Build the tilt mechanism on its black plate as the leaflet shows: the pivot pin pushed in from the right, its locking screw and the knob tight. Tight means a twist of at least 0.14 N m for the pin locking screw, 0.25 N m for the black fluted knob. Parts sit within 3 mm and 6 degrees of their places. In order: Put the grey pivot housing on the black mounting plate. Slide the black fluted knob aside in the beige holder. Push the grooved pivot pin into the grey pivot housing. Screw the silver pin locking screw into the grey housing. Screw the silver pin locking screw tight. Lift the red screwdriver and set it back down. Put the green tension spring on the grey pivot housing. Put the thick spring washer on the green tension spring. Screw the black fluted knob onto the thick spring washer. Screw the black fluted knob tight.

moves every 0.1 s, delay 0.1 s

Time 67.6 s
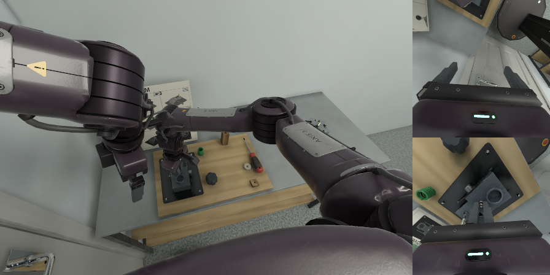C553 R470670336500600500442500419009e538577321 L452599296474596490556507417110e424490257 E483552

R500500499500547500500
R500500499500529500500
hold
hold
hold
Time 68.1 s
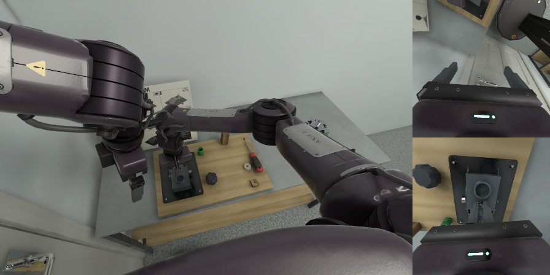C553 R470670336500600500408500462009e538578321 L452598296473596490556507417110e424490257 E483552

R500500499500500500510
R500500499500500500506
hold
hold
R501499499501488500500
R501499499501467500500
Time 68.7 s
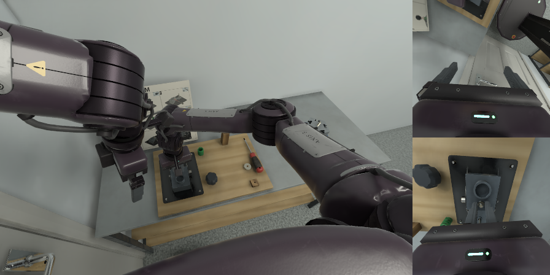C553 R470670336500600500408500460015e538578321 L452598296474596490556506417110e424490257 E483552

R501499499500453500500e494485504
R500499498499448500500
R500498499500448500500
R500499499500448500500
R501499500500448500500
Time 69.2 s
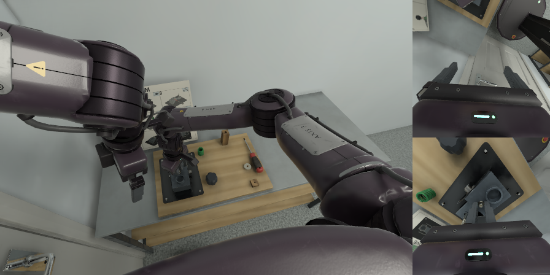C553 R470670336500600500474500403015e536571323 L452599296474596490556507417110e424490257 E483552

R501499499500449500500e492484502
R501499499500448500500
R500499499500448500500
R500499499500448500500
R501499499500448500500
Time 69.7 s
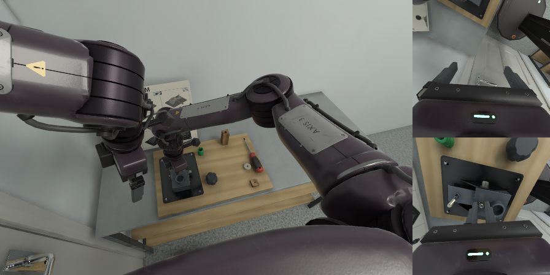C553 R470670336500600500567499425015e533563324 L452598296473596490556507417110e424490257 E483552

R501499498500448500500
R501499499500448500500e489483498
R500499500500449500500
R500499499500449501500
R501499498500448500500e494494499
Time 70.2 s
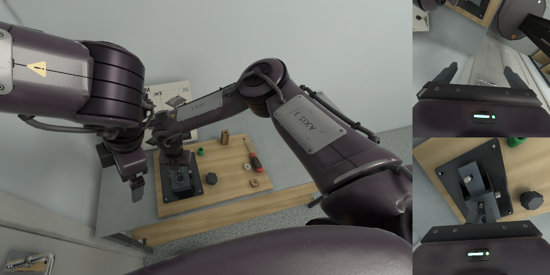C553 R470671336501600500599499515015e528555323 L452599296474596490556507417110e424490257 E483552

R501499499500448500500e497499499
R501499499500448500500e499502500
R501499500500448500500e498502500
R501500499500448500500e497501500
R500500499500448500500e497501499
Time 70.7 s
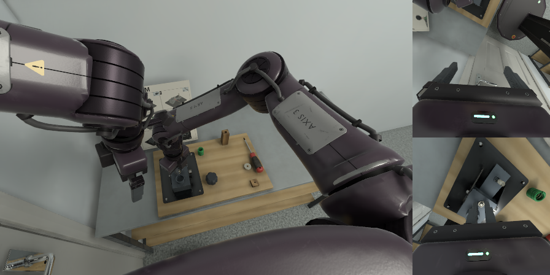C553 R470670336501600500542500591015e527554323 L452599296474596490556507417110e424490257 E483552

R500499499500448500500e498502500
R501499499500449500500e501503500
R501499499500448500500e501503500
R501499500500448500500e498501500
R501499499500453500500e499501500
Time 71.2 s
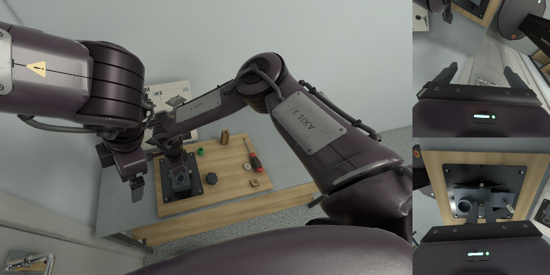C553 R470670336500600500447500585015e527553323 L452598296474596490556506417110e424490257 E483552

R500499499500462500500
R500499499500475500500
R501499499500489500500
hold
R501499499500500500500
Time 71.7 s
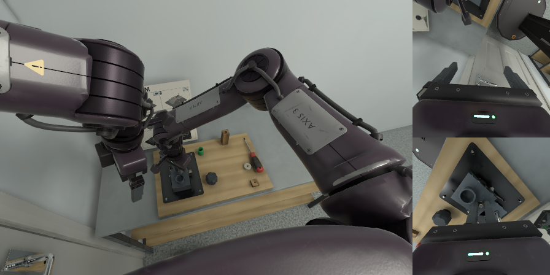C553 R470670336500600500413500549015e527552323 L452598296474596490556507417110e424490257 E483552

R501499499500500500485
hold
hold
hold
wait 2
R500500499500513500500
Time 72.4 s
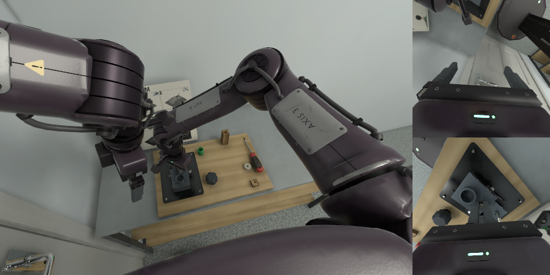C553 R470670336500600500413500549009e527552322 L452598296474596490556506417110e424490257 E483552

R500500499500535500500
R500500499500549500500
R500500499500554501500
R500500499500555501500
R501500499500555500500
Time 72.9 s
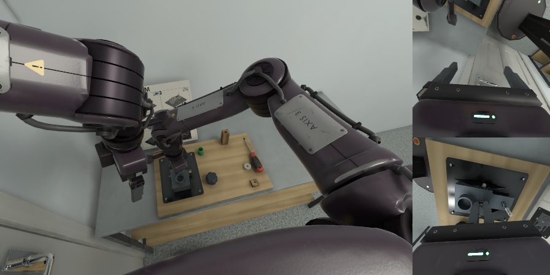C553 R470670336500600500471500596009e531560324 L452598296474596490556506417110e424490257 E483552

R501500499500555500500
R500500499500555500500
R500500499500554500500
R500500499500555500500
R501500499501555500500
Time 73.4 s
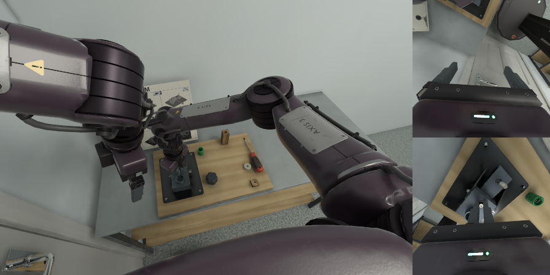C553 R470670336501600500568500573009e535569323 L452598296474596490556507417110e424490257 E483552

R501500499501554500500
R501500499500555500500
R500500499500555500500
R500500499500554500500
R500500499500554500500e499503498
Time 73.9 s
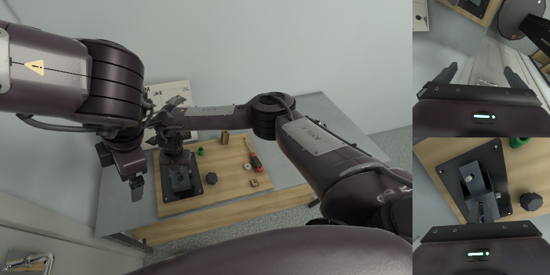C553 R470670336500600500598500478009e538577321 L452598296474596490556507417110e424490257 E483552

R501500499500555500500e498498500
R501500499501555500500e500501499
R501500499501555500500e499503499
R501500499500555500500e498502499
R501500499500555500500e497499500
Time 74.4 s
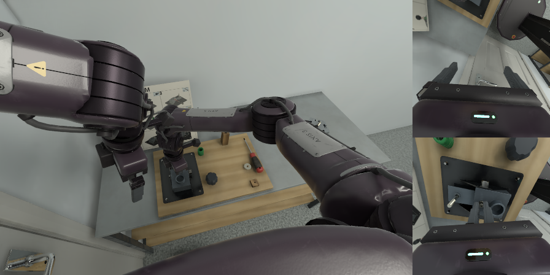C553 R470670336500600500531500405009e538577321 L452599296474596490556506417110e424490257 E483552

R501500499500555500500e498501499
R500500499500554500500e498501499
R500500499500555500500e497499500
R501500499500554500500e499500500
R501500499500551500500
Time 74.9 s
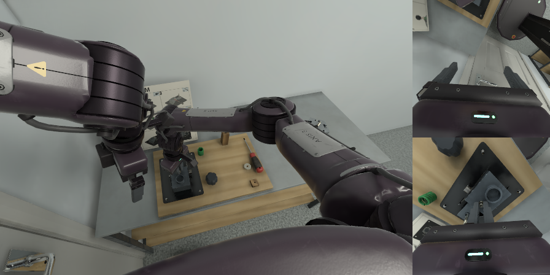C553 R470670336500600500433500426009e538577321 L452598296473596490556507417110e424490257 E483552

R501500499500538500500
R501500499500518500500
R501500499500505500500
hold
hold
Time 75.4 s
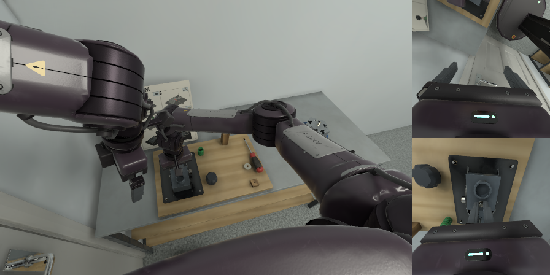C553 R470670336500600500407500462009e539579321 L452598296474596490556507417110e424490257 E483552

R501500499500500500510
R501500499501500500505
hold
hold
hold
R500500499
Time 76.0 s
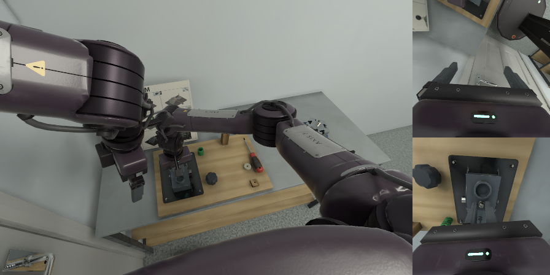C553 R470670336500600500407500462014e539580320 L452598296474596490556507417110e424490257 E483552

hold
hold
R500499499500488500500
R500499499500467500500
R500499499500453500500e495486504
R500498499500448500500
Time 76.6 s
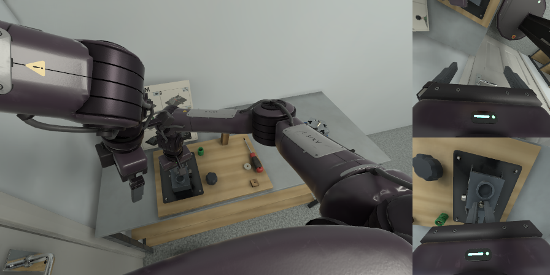C553 R470671336500600500424500434014e538576321 L452598296473596490556507417110e424490257 E483552

R501498499500448500500
R501499499500448500500
R500499499500448500500
R500499499500448500500e492485502
R501499499500448500500
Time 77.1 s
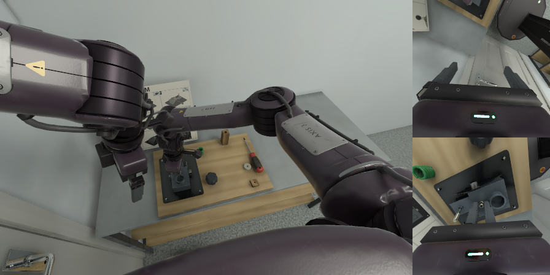C553 R470670336500600500514500401014e535569323 L452598296473596490556507417110e424490257 E483552

R501499499500448500500
R500499498500448500500
R500499499500449500500e489484500
R501499499500449500500
R500499499500448500500
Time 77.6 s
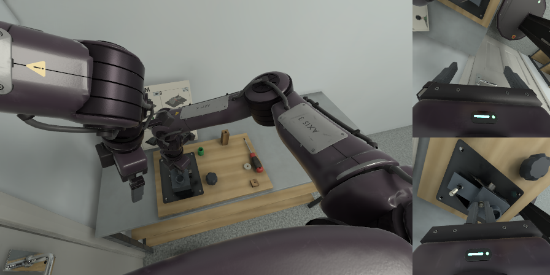C553 R470671336500600500590500457014e532561324 L452599296473596490556507417110e424490257 E483552

R501500499500448500500
R501499499500448500500
R501499499500448500500
R501499499500448500500e493493498
R500499499500448500500e497499498
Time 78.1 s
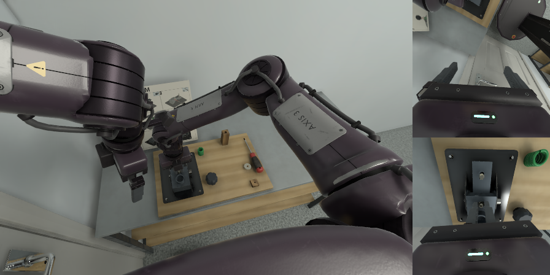C553 R470671336501600500585500552014e527554323 L452599296473596490556507417110e424490257 E483552

R500499499500448500500e498501499
R501499499500449500500e499502500
R501499499500448500500e500503500
R501499500500448500500e499502500
R501500500500448500500e498501500
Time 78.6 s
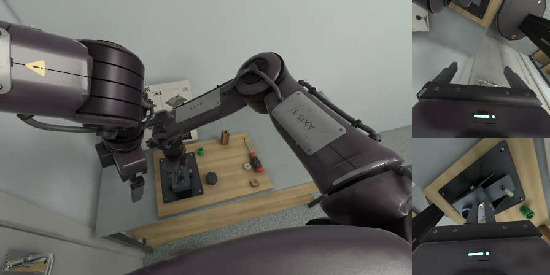C553 R470671336501600500503500600014e527554323 L452599296474596490556507417110e424491257 E483552

R500499499500448500500e499500500 Le501501502
R500499499500448500500e498500499
R501500499500453500500e498500499
R501500498500462500500
R501498499500475500500
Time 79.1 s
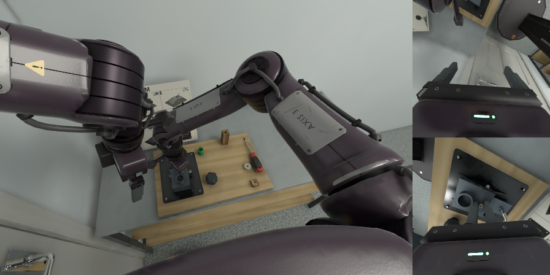C553 R470670336500600501422500562014e527552323 L452598296474596490556506417110e424490257 E483552

R500499499499489500500
hold
hold
R501499498500500500486
hold
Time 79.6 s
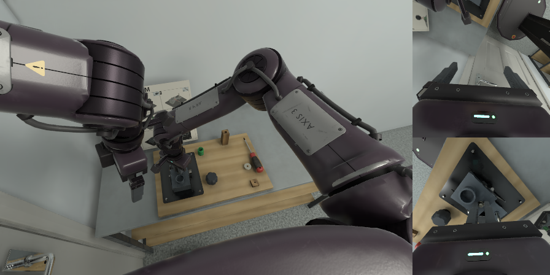C553 R470670336500600500413500549014e526552322 L452598296474596490556506417110e424490257 E483552

hold
hold
hold
hold
R501500499501513500500
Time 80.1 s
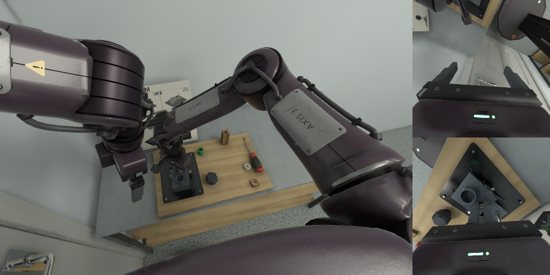C553 R470670336500600500413500549009e526552322 L452598296474596490556507417110e424490257 E483552

R500500499501535500500
R501500499500550500500
R501500499500554501500
R501500499500554501500
R501500499500555500500
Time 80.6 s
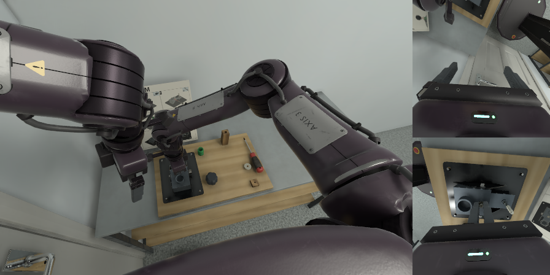C553 R470670336500600500481500598009e531559323 L452598296474596490556506417110e424490257 E483552

R501500499500555500500
R501500499500555500500
R501500499500555500500
R501500499500555500500
R501500499500555500500
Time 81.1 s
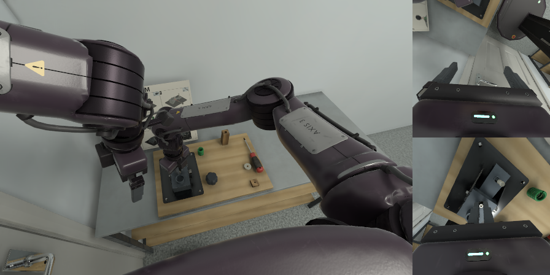C553 R470670336500600500575500566009e535569323 L452598296474596490556506417110e424490257 E483552

R501500499500554500500
R501500499500554500500
R501500499500555500500
R500500499500555500500
R500500499500554500500e499507497
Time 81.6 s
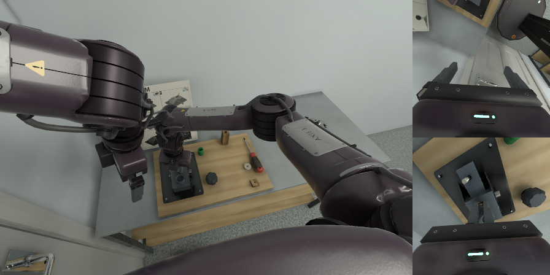C553 R470670336500600499595500468009e538577321 L452598296474596490556507417110e424490257 E483552

R500500499500554500500e498501499
R500500499500555500500e498499500
R500500499501555500500e499502499
R500500499500555500500e499501499
R500500499500555500500e498502499
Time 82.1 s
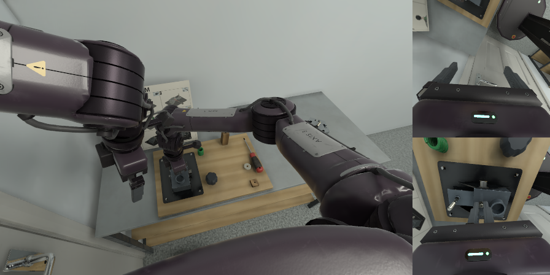C553 R470671336500600500520500402009e538578321 L452599296474596490556507417110e424490257 E483552

R500500499500554500500e498501499
R500500499500555500500e498500499
R500500499500555500500e498501499
R500500499500554500500e498500500
R500500499500551500500e499502499
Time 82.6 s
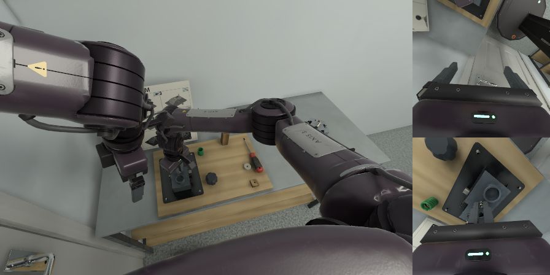C553 R470671336500600500426500432009e538578321 L452599296473596490556507417110e424490257 E483552

R500500499500538500500
R500500499500518500500
R500500499500505500500
hold
hold
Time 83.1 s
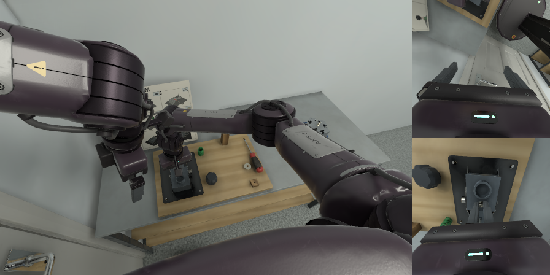C553 R470671336500600500407500462009e538579321 L452599296473596490556507417110e424490257 E483552

R500500499500500500510
R500500499501500500505
hold
hold
hold
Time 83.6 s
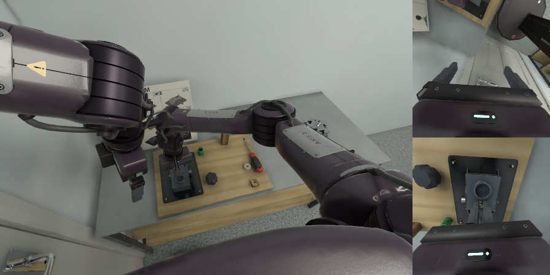C553 R470671336500600500407500462019e538579321 L452599296474596490556507417110e424490257 E483552

hold
R501499499
hold
R501499499500488500500
R500499499500467500500
R500499499500453500500e495486504
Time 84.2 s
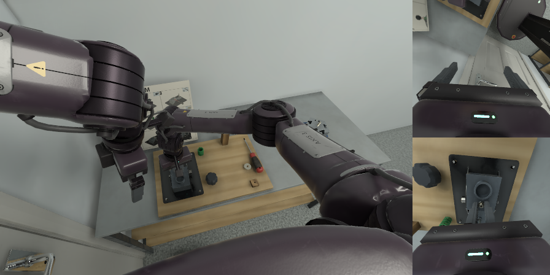C553 R470671336500600500414500449014e538578321 L452599296473596490556507417110e424490257 E483552

R500499499500448500500
R500499499500448500500
R501499499500448500500
R501499499500448500500
R501499499500448500500e493485502
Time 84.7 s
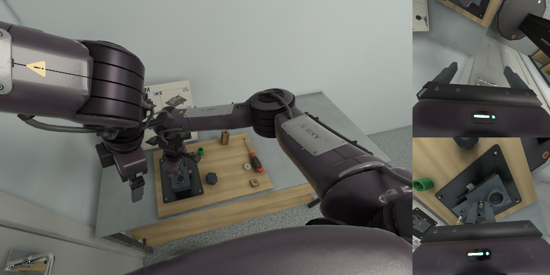C553 R470671336500600500494500400014e536571323 L452599296474596490556507417110e424490257 E483552

R501499499500448500500
R500499499500448500500
R500499499500448500500e489485501
R501499499500449500500
R501499499500449500500
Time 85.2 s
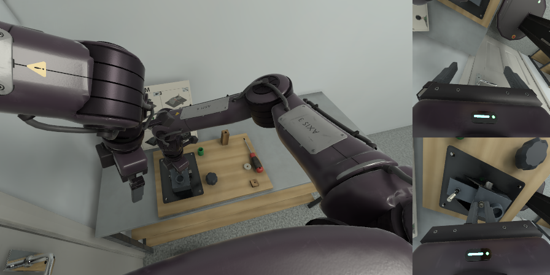C553 R470670336500600500580500440014e532562324 L452598296473596490556506417110e424490257 E483552

R500499499500448500500
R501499500500448500500
R501499499500448500500e487484497
R501499499500449500500e490488497
R500499499500448501500e497498500
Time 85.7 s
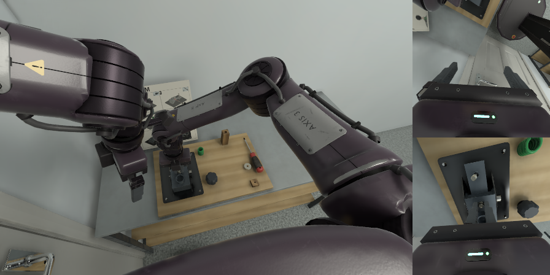C553 R470671336501600500594499534014e527554323 L452599296474596490556507417110e424490257 E483552

R500500499500448501500e500502500
R501498500500448500500e497499499
R501499499500448500500e497501500
R501500499500448500500e499503500
R501499499500449500500e501504500
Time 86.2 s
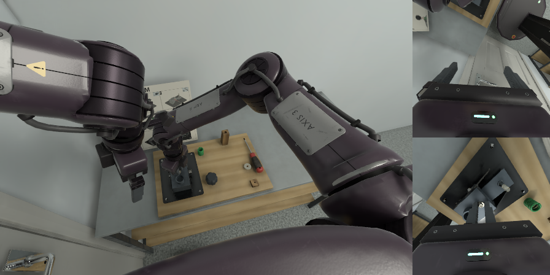C553 R470671336500600500523500597014e527554323 L452598296473596490556506417110e424490257 E483552

R501499499500449500500e499502500
R500499499500448500500e497500499
R500499499500448500500e497500499
R501499499500453500500
R501499499500462500500e499502500
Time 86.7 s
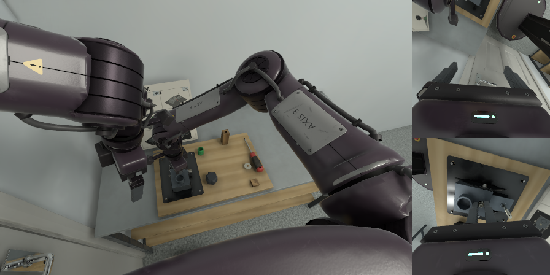C553 R470670336500600500433500574014e526552322 L452598296474596490556507417110e424490256 E483552

R500499499500474500500
R501500499
R501500499500498500500
hold
R500499499500500500486
hold
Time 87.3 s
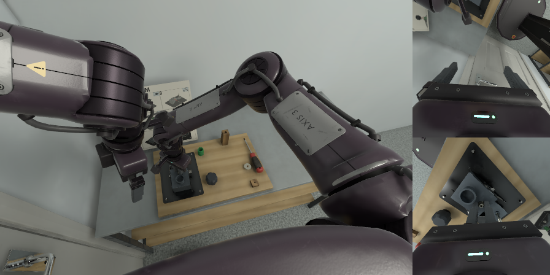C553 R470671336500600500413500549014e527553322 L452599296474596490556506417110e424490257 E483552

hold
hold
hold
hold
R501499499500512501500
R501499499500534501500
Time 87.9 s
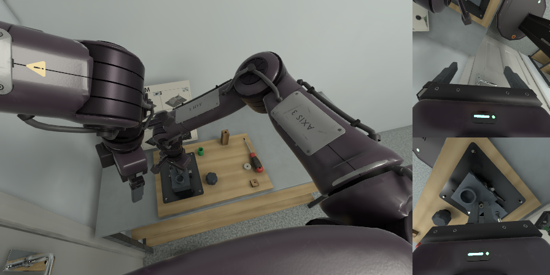C553 R470671336500600500414500551010e527554323 L452599296474596490556507417110e424490257 E483552

R501499499500550500500
R500499499501555500500
R500499499501555500500
R500499499500555500500
R501499499500555501500
